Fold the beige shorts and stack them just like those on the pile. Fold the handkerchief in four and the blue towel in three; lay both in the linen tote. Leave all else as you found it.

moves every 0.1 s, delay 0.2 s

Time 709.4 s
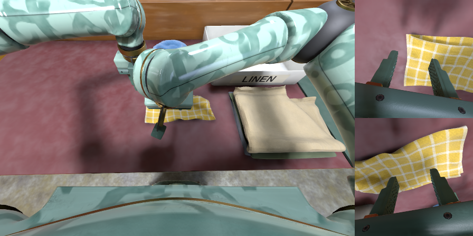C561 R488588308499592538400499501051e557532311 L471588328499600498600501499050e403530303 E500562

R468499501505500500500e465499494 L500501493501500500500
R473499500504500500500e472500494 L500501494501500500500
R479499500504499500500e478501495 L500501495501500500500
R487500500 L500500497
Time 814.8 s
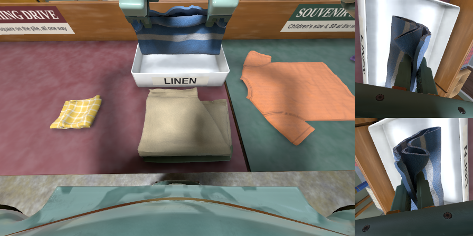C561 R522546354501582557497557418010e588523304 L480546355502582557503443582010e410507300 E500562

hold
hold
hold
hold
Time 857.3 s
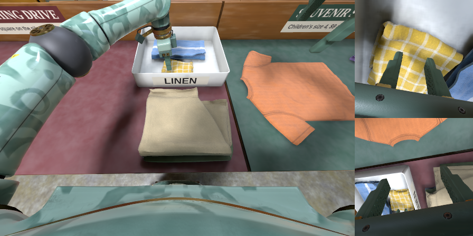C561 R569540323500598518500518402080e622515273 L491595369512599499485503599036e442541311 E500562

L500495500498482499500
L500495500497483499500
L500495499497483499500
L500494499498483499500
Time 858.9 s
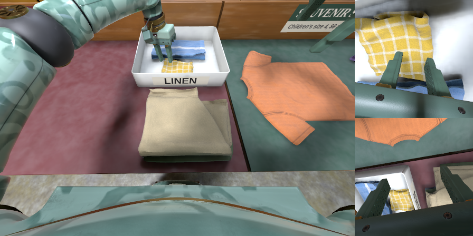C561 R569540323500598518500518402080e622515273 L488589370519598498407518532036e436535312 E500562

L499503499497483499500
L499503500497483499500
L500502500498484499500
L500501499499490500500
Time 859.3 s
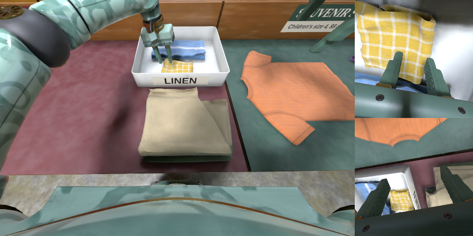C561 R569540323500598518500518402080e622515273 L488590370520598499403520510036e434535312 E500562

hold
hold
L501502499500500500497
L501506499500500501500
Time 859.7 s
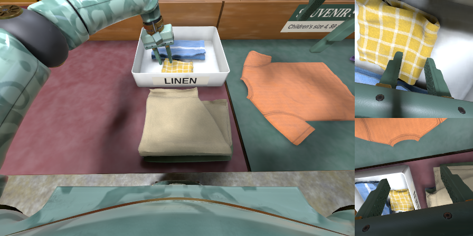C561 R569540323500598518500518402080e622515273 L488590370520598500402520501036e433535311 E500562

L500509499
L500510499500500502500
L500512498500500502500
L501512498500500502500
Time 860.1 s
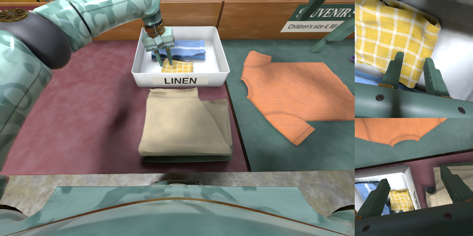C561 R569540323500598518500518402080e622515273 L488594369518598500402518501033e434536312 E500562

L501512498500500502500
L501511499500500502500
L500510499
L500508499500500501500
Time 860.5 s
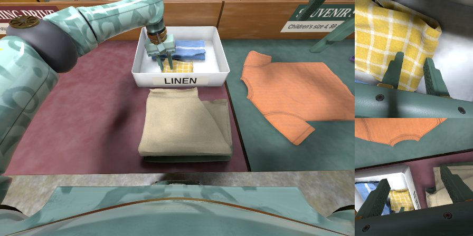C561 R569540323500598518500518402080e622515273 L489599369515599500401515501033e436539312 E500562

hold
hold
hold
hold
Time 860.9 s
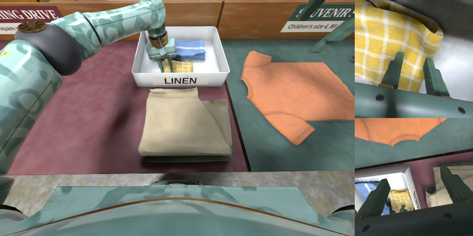C561 R569540323500598518500518402080e622515273 L489602369514599500401514501033e437540312 E500562

hold
L500500499
hold
L500501499
L500501500
L500501500
L500501499500500500495
L499501499500500498500
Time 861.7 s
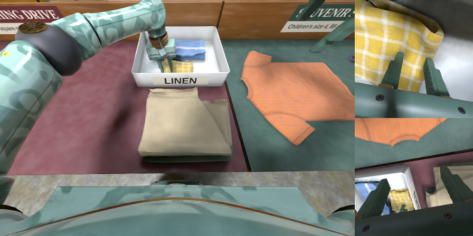C561 R569540323500598518500518402080e622515273 L489602369514599500401514501033e437540312 E500562

L498500500500500495495
L497501500500500494500
L496501499500500494494
L497502499500500494500
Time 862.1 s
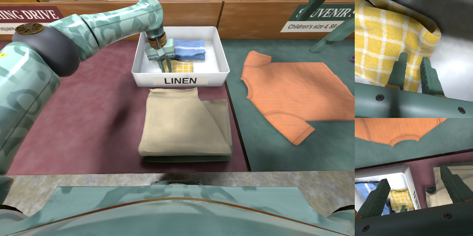C561 R569540323500598518500518402080e622515274 L488602369520598500402520501022e434541311 E500562

L497501499500500494495
L496502499500500494500
L496502500500500494497
L496502499499500494500
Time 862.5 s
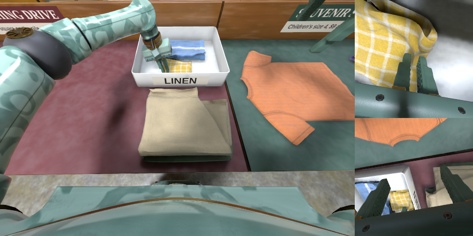C561 R569540323500598518500518402080e622515274 L487602369528596500404528501011e428543311 E500562

L497502499499500494495
L497503499500500494500
L497503500500500494500
hold
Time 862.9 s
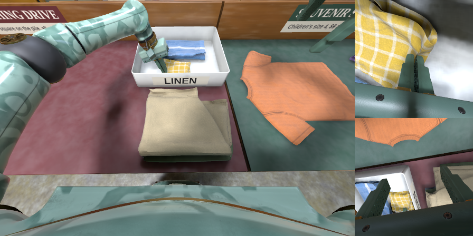C561 R569540323500598518500518402080e622515274 L486602369537593500407537501003e424545310 E500562

hold
L499502499
L498502499
hold
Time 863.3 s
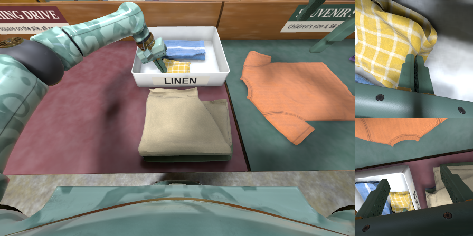C561 R569540323500598518500518402080e622515274 L485602369540592500408540500003e422546310 E500562

hold
hold
L499499500500501502500
L499496500500501503500
L499494500500500503500
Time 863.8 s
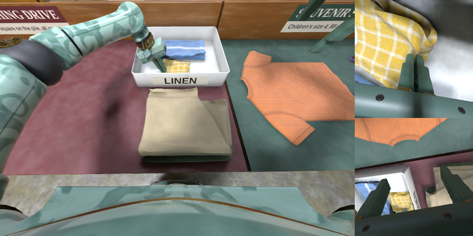C561 R569540323500598518500518402080e622515274 L485601369539592499408539501003e422545310 E500562

L498492499500500503500
L497491499500500504500
L497491500500500504500
L495492500500500505500
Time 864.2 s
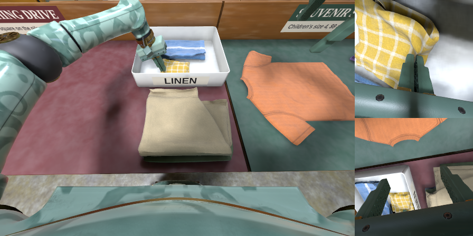C561 R569540323500598518500518402080e622515273 L484598369533594499406533501003e423543310 E500562

L493493499500500506500
L492496499500500506500
L491500499500500505500
L490502500500500505500
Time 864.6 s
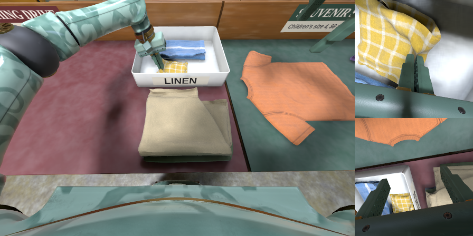C561 R569540323500598518500518402080e622515274 L481596369526597499403526501003e424540310 E500562

L490504500500500506500
L492505500500500505500
L493505499500500505500
L493505499500500504500
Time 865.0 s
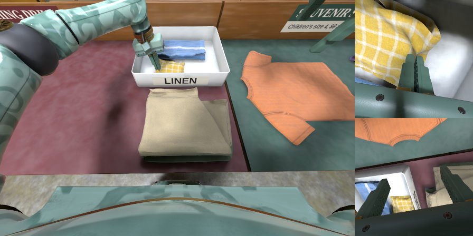C561 R569540323500598518500518402080e622515273 L478598369519598499402519501003e425539310 E500562

L494505499501500503500
L494504500501500502500
L496503500500500502500
L498501499
